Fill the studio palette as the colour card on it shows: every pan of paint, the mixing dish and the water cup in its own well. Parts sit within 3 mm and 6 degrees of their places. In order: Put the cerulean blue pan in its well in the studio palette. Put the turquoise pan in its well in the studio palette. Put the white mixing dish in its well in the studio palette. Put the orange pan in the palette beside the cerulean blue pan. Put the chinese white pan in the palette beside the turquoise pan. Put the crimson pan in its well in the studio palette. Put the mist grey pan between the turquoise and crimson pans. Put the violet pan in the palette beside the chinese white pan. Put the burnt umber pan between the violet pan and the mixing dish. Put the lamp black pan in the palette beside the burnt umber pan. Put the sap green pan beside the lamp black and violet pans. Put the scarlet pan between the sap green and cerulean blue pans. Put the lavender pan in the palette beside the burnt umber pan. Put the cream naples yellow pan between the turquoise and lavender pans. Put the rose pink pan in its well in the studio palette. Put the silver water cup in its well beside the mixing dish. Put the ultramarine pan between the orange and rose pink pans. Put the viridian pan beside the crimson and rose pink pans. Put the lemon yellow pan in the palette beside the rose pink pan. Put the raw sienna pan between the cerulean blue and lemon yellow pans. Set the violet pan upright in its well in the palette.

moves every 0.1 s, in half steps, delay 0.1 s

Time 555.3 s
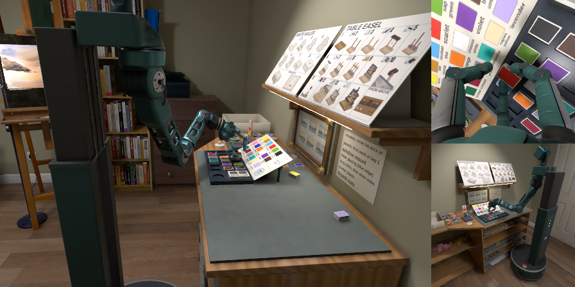C519 R531616555550586502414550493034t500470652i520512654m480511653e463597495

hold
hold
R500506494512502503500
R501512492520502504500
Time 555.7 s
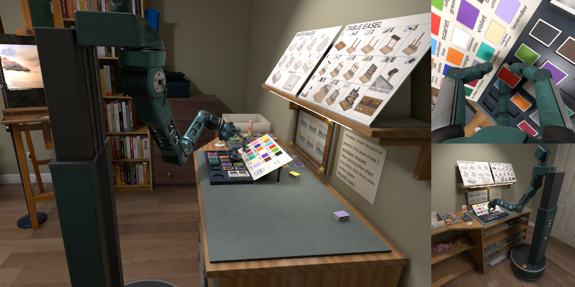C519 R531616555551586500414550488034t500470652i520512654m480511653e463597495

R500516494514500503500
R500518496
R500518500
R500516500
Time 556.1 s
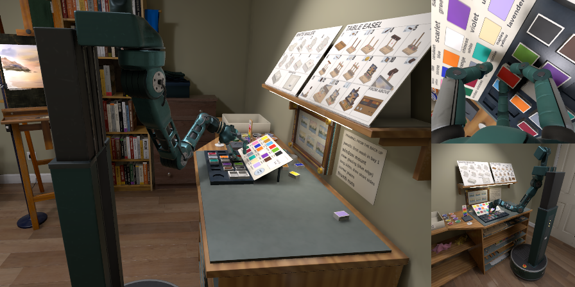C519 R531619554549587507413549493034t500470652i520512654m480511653e462599491

R500510500
R500506500
R498504500500500502500
R498504500498500504500
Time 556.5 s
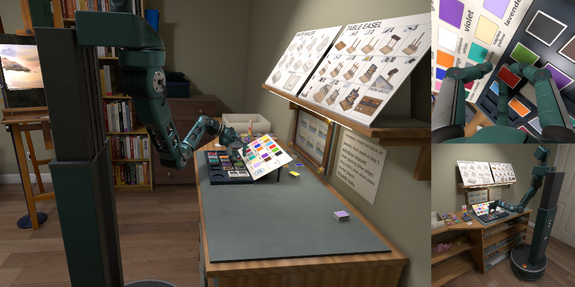C519 R531622554549587507413549493034t500470652i520512654m480511653e462599491

R502502500493500507500
R504502502491500509500
R502502502493500507500
hold
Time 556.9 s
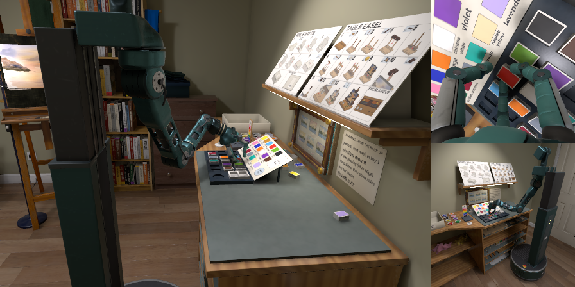C519 R531623554545589504411545491034t500470652i520511653m480512653e464598493

hold
Ri504503500m496503500
Ri506503500m495503500
Ri505503499m495503499
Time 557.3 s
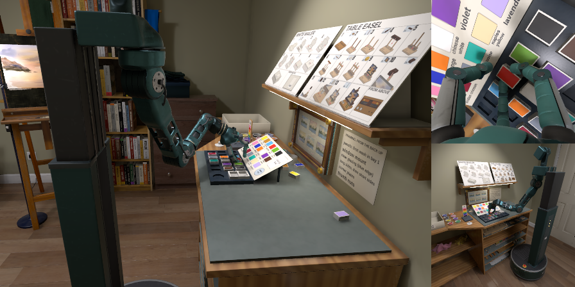C519 R531623554543590503410543490035t500470652i520512654m480512653e464597493

Ri505503499m495503499
Ri505503500m494503500
Ri504502502m495503502
Ri500500502m498501502
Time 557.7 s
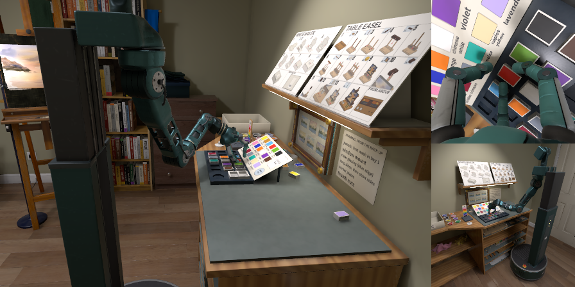C519 R531622554543590503410543490041t500470652i524514652m476514652e464597493

Ri497498501m502499501
Ri495497501m504497501
R502502500m505497501
Ri500500501
Ri503501500m501500501
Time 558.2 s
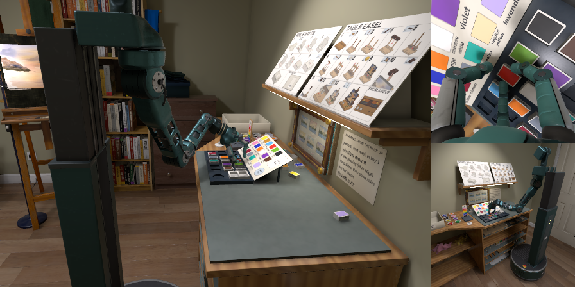C519 R531623554543590503410543490036t500470652i521512654m478512653e464597493

R500496498i505503499m499501500
R500484498502502500500m497502499
R502472498508506501500i501501500m495503499
R502472496518512499500i499500500m497502499
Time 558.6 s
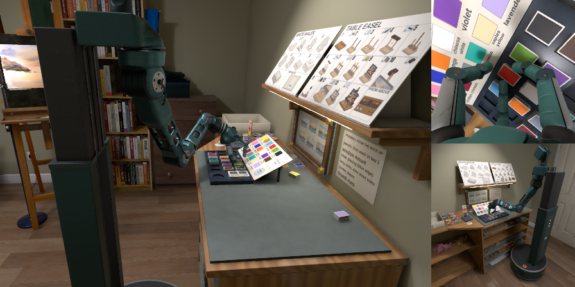C519 R531621554543590503410543491039t500470652i524514653m478513654e464597494

R502484498516510499500m499500499
R500496498
Ri500500499
R500500500500500500500
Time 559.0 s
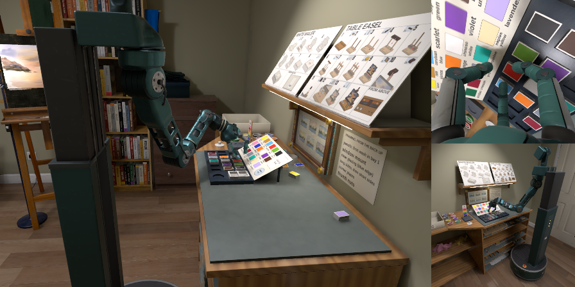C519 R531617554544590509410544501040t500470652i524514653m476514652e464598493

R502496498510506501500
R504490494522516502500
R505486490528520500500
R505484490530522500500
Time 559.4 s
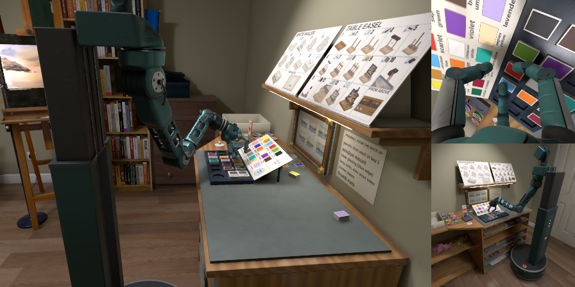C519 R532616553544588515410543512040t500470652i524514653m476514652e464598492

R507482487538528503500
R512478481546536504500
R516478473552540504500
R519476469554542506500
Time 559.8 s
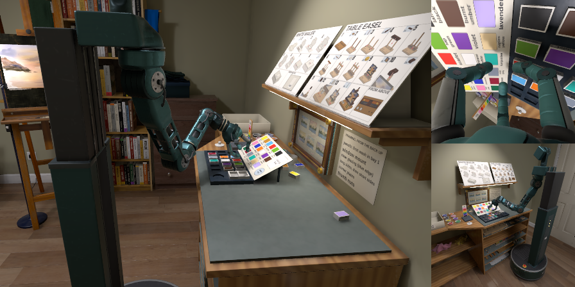C519 R534612550548582531416532544040t500470652i524514653m476514652e464600489

R521478466554544508500
R523480464552544508500
R525482460552544508500
R528482456552546508500
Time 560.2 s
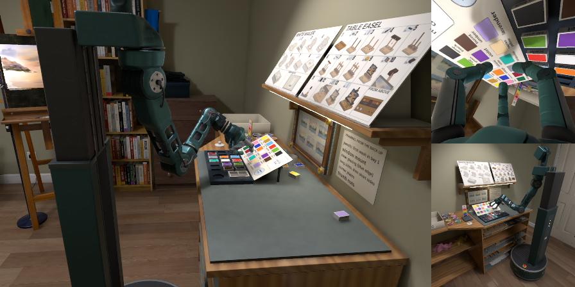C519 R539607543556569545435503576040t500470652i524514653m476514652e465602484

R528482454552546508500
R530484452551546510500
R530488450551546510500
R532488448551546510500
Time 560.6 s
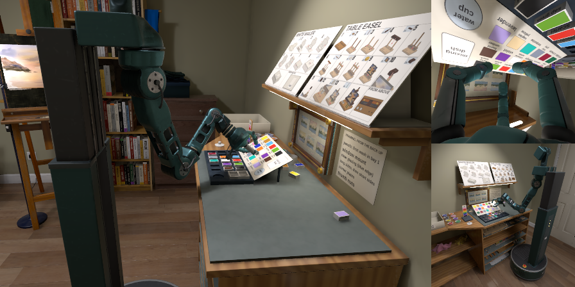C519 R546603533568555548466467588040t500470652i524514653m476514652e466603479

R532488446551544510500
R535490445551544510500
R535492443551546510500
R535492441551546510500
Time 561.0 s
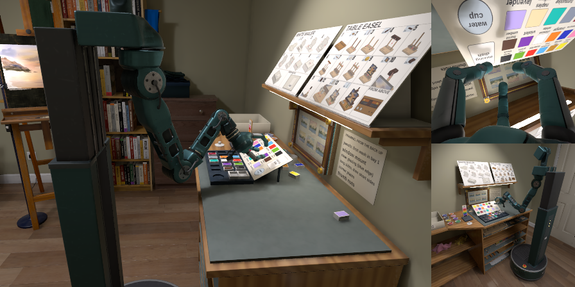C519 R553600521580543542497433574040t500470652i524514653m476514652e468604475

R535494441551544510500
R535496441551544510500
R535496439552546508500
R535496439552544508500
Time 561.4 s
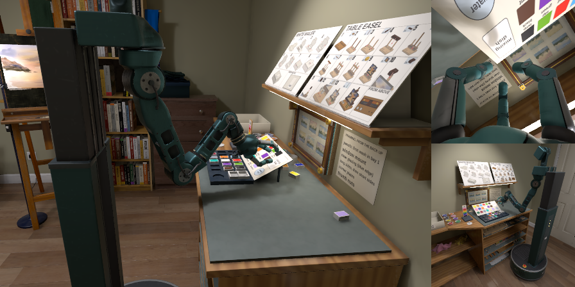C519 R561599507589535528523411539040t500470652i524514653m476514652e470604471

R526498456538530507500
R512498481516514503500
hold
hold
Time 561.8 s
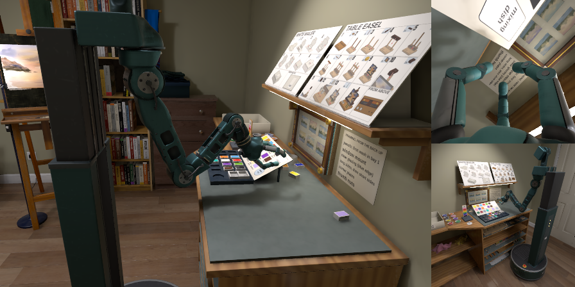C519 R565598499592534518532406514040t500470652i524514653m476514652e472604468

hold
R514502475522518504500
R530502448546536508500
R537502439554544508500
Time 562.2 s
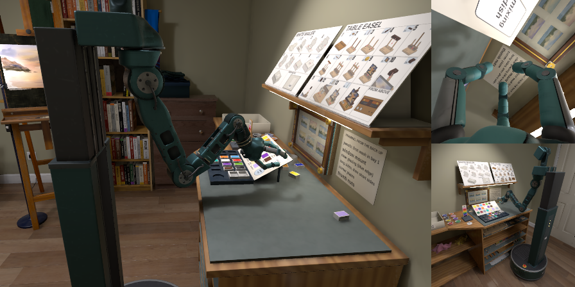C519 R567599496593534514534406500040t500470652i524514653m476514652e472604467

R535502439554544508500
R533504440554544508500
R533504440554544506500
R535506443552544506500
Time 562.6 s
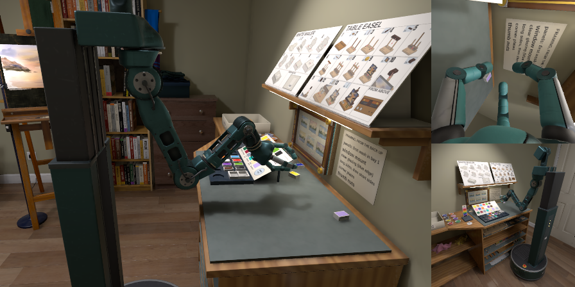C519 R575599482593537497531418453040t500470652i524514653m476514652e476603463

R535508443552544508500
R533508444554542508500
R532508446554544506500
R532510448554544506500
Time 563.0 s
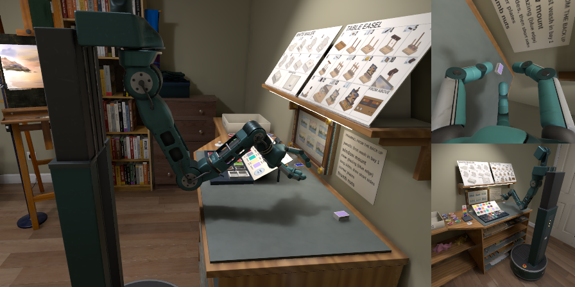C519 R582601470587547484513446417040t500470652i524514653m476514652e480602459

R532512450554544508500
R532512452554544508500
R532514454552544508500
R529516458551542510500
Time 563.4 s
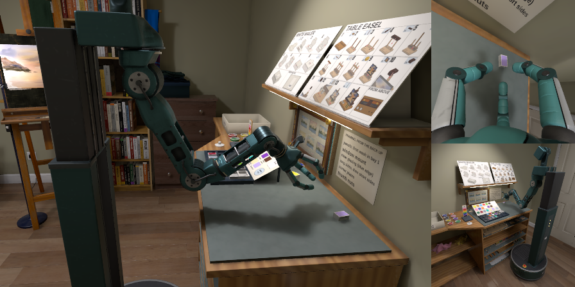C519 R589604459577560477485483403040t500470652i524514653m476514652e484600455

R529514462553542510500
R531516464553544510500
R531518466553542512500
R528518472553542512500
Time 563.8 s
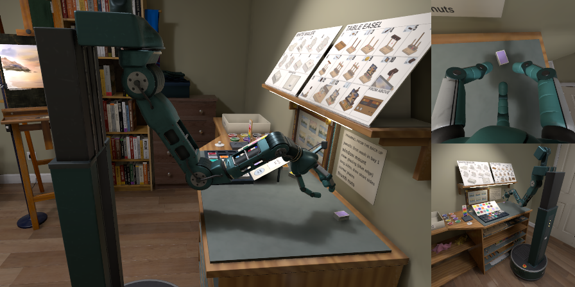C519 R596608451564575482454518413040t500470652i524514653m476514652e490597451

R528520474553542514500
R528520480553540516500
R525520484553538516500
R523518488547534516500
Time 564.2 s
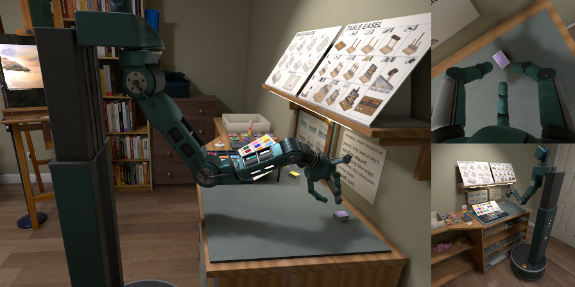C519 R601613446551586497428541444040t500470652i524514653m476514652e497592448

R519516491541530515500
R512512497529522512500
R506506498517512507500
R502502500508506503500
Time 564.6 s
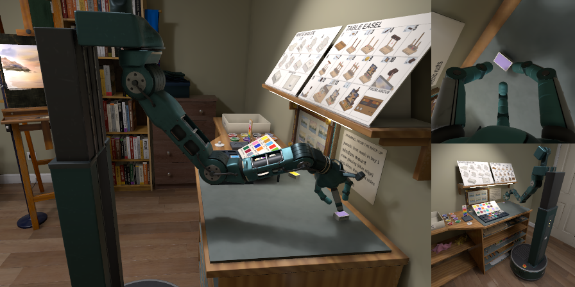C519 R605616445542590512415544471040t500470652i524514653m476514652e502588445

R500500500
hold
hold
R510514503i502501500m499501500
R520526506
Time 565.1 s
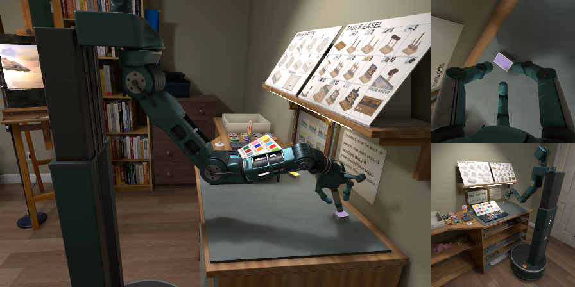C519 R605616445542590513414544474040t500470652i524514653m476514652e502587444

R523530508
R524530506
R522526506
R518522505
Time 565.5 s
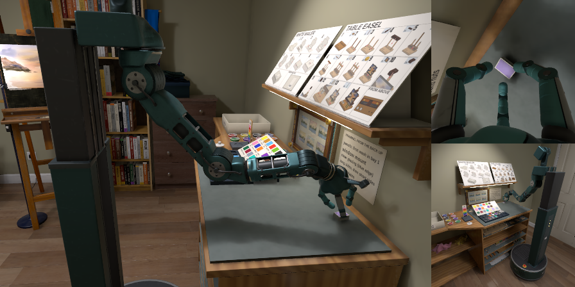C519 R610622446542590513414544474042t500470652i526515653m475515652e505585445

R514516505
R510514505
hold
R502502500
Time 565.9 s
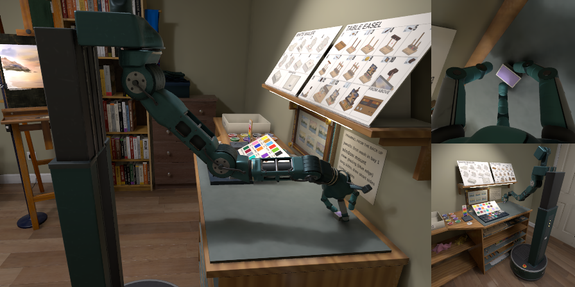C519 R613627447542590513414544474043t500470652i526515653m475515652e508582445

hold
hold
Ri494497500m506497500
hold
Ri494497500m506497500
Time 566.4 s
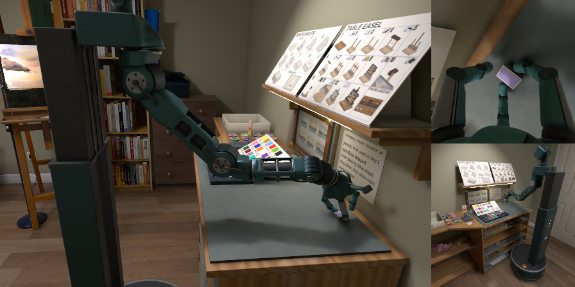C519 R613627447542590513414544474042t500470652i525514653m475514652e508582445

hold
Ri495497499m504497499
Ri493496499m506496499
Ri492496498m508496498
Ri491495497m508495498
Ri491495496m509495496
hold
R500500500
hold
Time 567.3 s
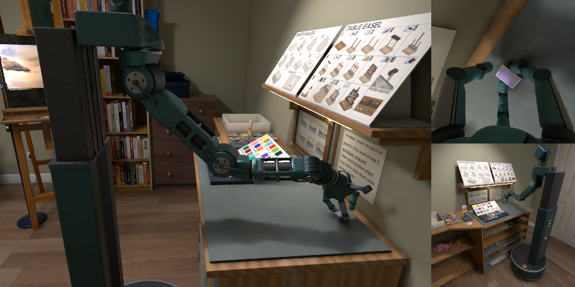C519 R613627447542590513414544474034t500470652i520512654m480511653e508582445

R500496500
R500482500
R500466500498500498500
R498464502487490491500
R494470506473480484500
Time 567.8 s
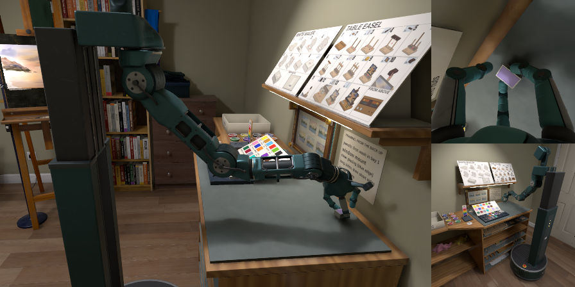C519 R613623447543590512414544473034t500470652i520512653m480511653e508582445

R487472511462472477500
R483472513452466472500
R479474516448462472500
R476474518448462476500
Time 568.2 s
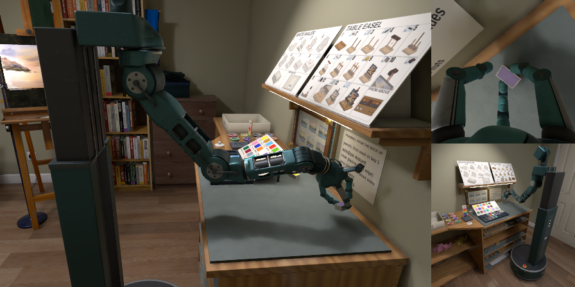C519 R611616448556583498430546445034t500470652i520512653m480511653e502588448

R472474520446462478500
R470476522445462480500
R468478526445460482500
R466478527445460484500
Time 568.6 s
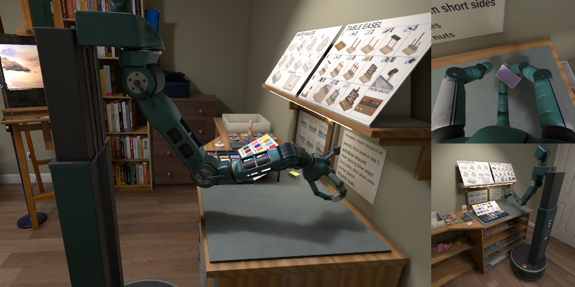C519 R605610452572568486457527414034t500470652i520512653m480511653e493595451

R462478529443462485500
R459480533443462487500
R459482533443462489500
R457484535443462489500
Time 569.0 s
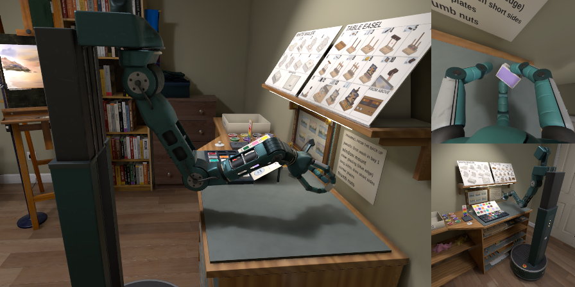C519 R598605459584552483486490401034t500470652i520512653m480511653e486599453

R455484537443462489500
R455486539443462489500
R453486538443464491500
R451488540443464491500
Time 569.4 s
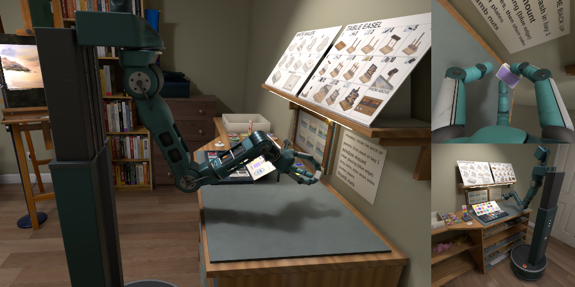C519 R588602467592538489511449415034t500470652i520512653m480511653e479602456

R451490540443462491500
R450490542441462491500
R448490542441464491500
R446494544443464491500
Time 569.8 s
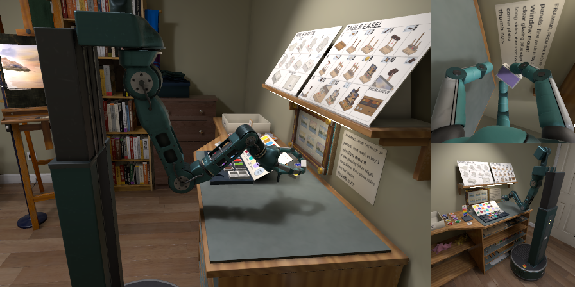C519 R577599476596529501526417451034t500470652i520512653m480511653e473605459

R446494544442462493500
R449496540446464494500
R468498526466478495500
hold
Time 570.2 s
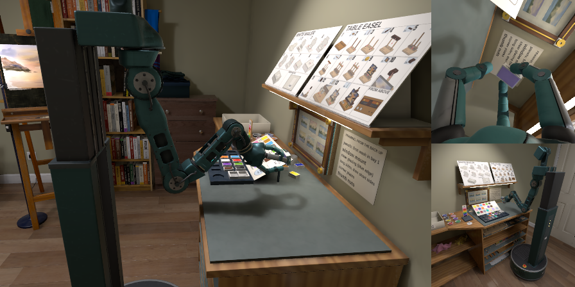C519 R565597486595527515528404497034t500470652i520512653m480511653e466606461

hold
hold
hold
R476498520476484496500
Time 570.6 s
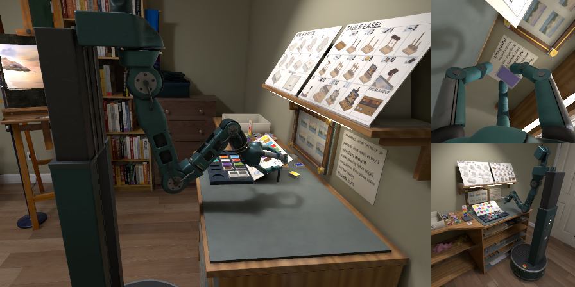C519 R564598487595527517527404503034t500470652i520512653m480511653e466606461

R453496538452468494500
R442498546442462493500
R442500546443460491500
R442502544443460491500
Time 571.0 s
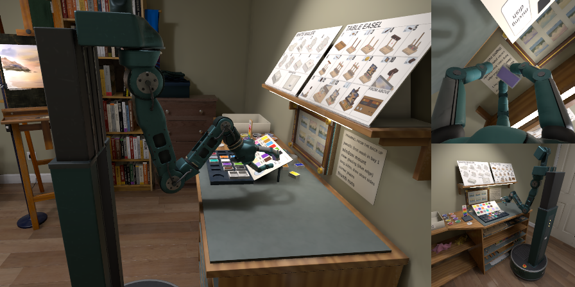C519 R556597494592530527520408535034t500470652i520512653m480511653e462607462

R442504544444460494500
R444504544444460494500
R444506542444458492500
R445508540444458492500
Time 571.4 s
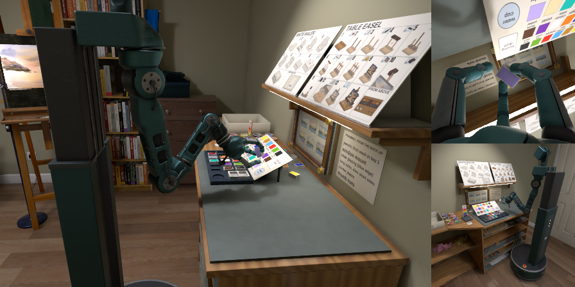C519 R543598504583539539499431573034t500470652i520512653m480511653e457608463

R447508540444458494500
R449510540444458494500
R449510538446456494500
R451512536446456494500
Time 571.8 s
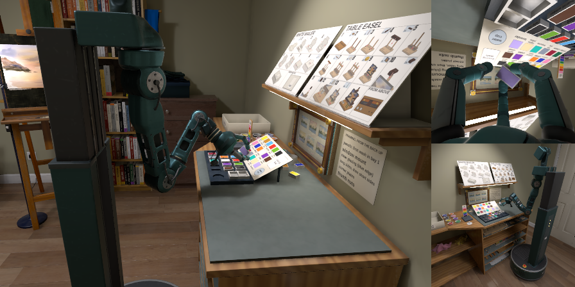C519 R531600513573553544469467589034t500470652i520512653m480511653e454608464

R451514534446456492500
R453516532446456494500
R456518529444458494500
R460518527444458494500
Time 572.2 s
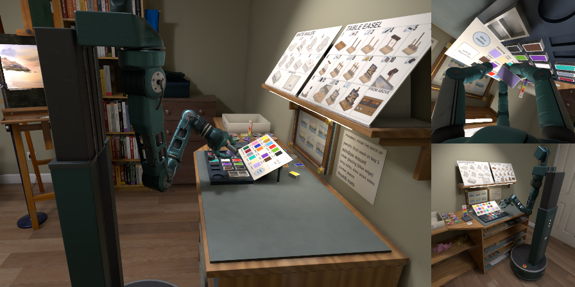C519 R520604520561567542440505580034t500470652i520512653m480511653e451608465

R464520527446458496500
R466522523444458496500
R468522522444458496500
R474524518444458496500
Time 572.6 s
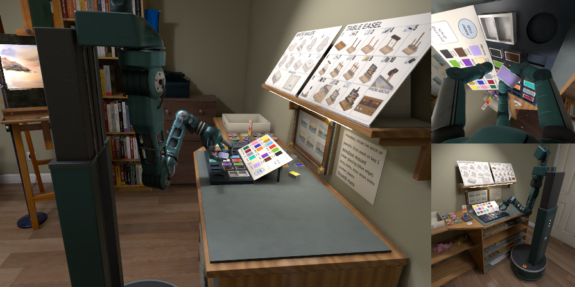C519 R512608525553580528420536548034t500470652i520512653m480511653e450608467

R479526516444460496500
R483524511448466496500
R487520507456470498500
R492514505468478499500
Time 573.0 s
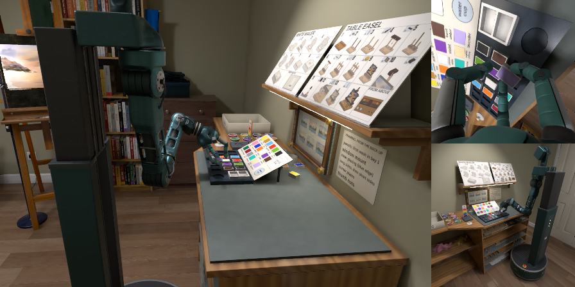C519 R507614528551586508414550505034t500470652i520512653m480511653e450607469

R496510504480488498500
R498504502492494499500
R500502500
hold
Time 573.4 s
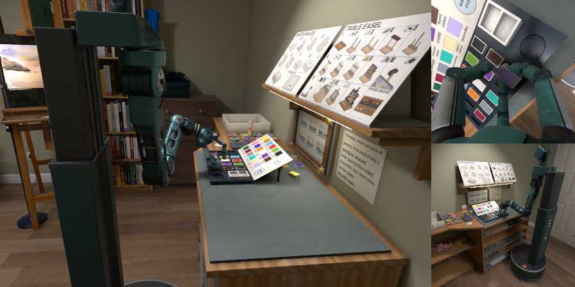C519 R505616529551586499415550487034t500470652i520512653m480511653e450607471

hold
R500504498508500501500
R500506496514500501500
R502506494516498503500
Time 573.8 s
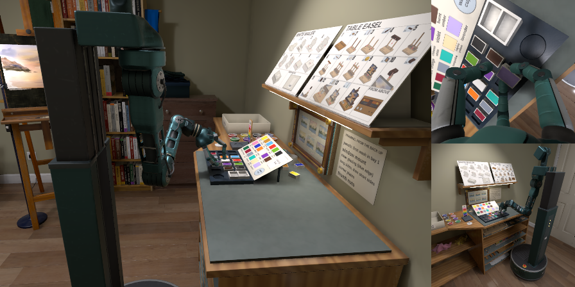C519 R505617529551586501414550488034t500470652i520512653m480511653e449608469

R502508494516498503500
R500514498512500501500
R498518500
R500518500
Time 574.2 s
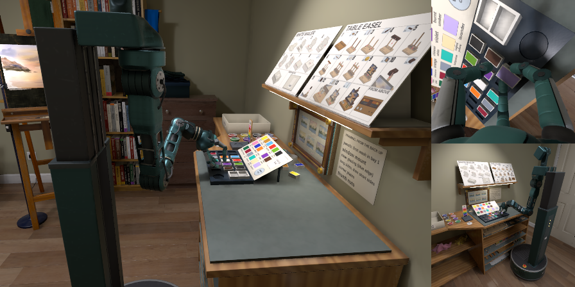C519 R506619528549586510414550492034t500470652i520512653m480511653e449608464

R500514500
R500510500
R500508498
R500506498496500502500
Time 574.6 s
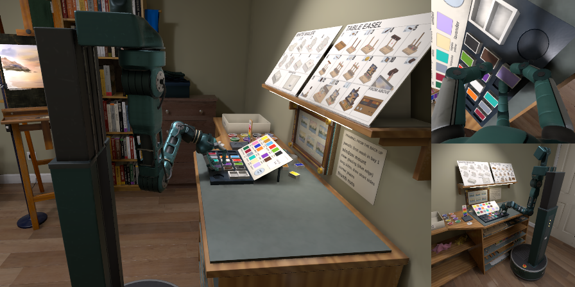C519 R506622528549586511414550493034t500470652i520512653m480511653e448609462

R498502500494500506500
R500502500489500507500
R504502502489500509500
R504500502491500507500
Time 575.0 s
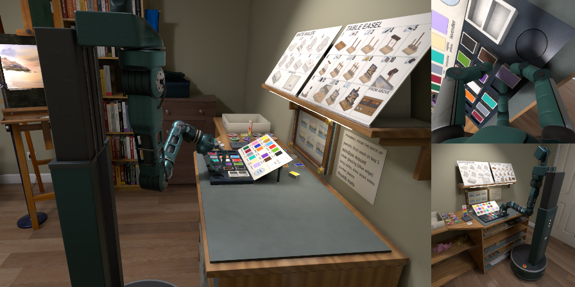C519 R505623528547588507412547490034t500470652i520511653m480512653e449608464

hold
hold
hold
Ri506503500m497502500
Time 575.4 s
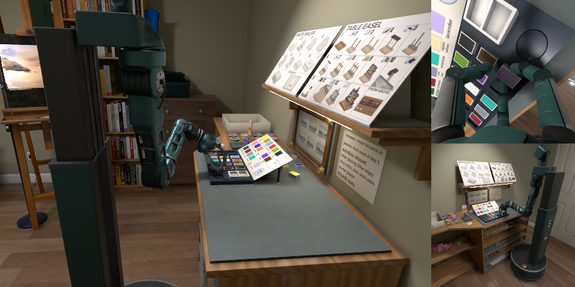C519 R506623528544590503411544489034t500470652i520511653m480512653e450608467

Ri505503499m496503500
Rm495503500
Ri503502500m497502500
Ri500500501m501500500
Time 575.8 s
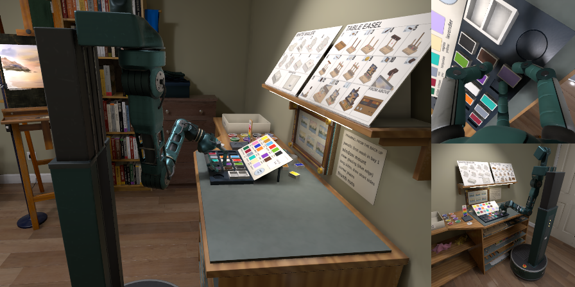C519 R506623528544590503411544489040t500470652i524514653m477513653e450608467

Ri499499501m503498500
Rm504498500
Rm501499500
hold
Rm499501499
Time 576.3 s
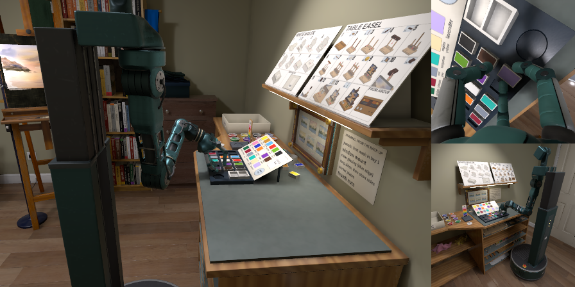C519 R506623528544590503411544489038t500470652i524514654m478513653e450608467

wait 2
R500484500502502500500
R500468500506506500500i500500499
R502468500518514501500
R506474500530522500500
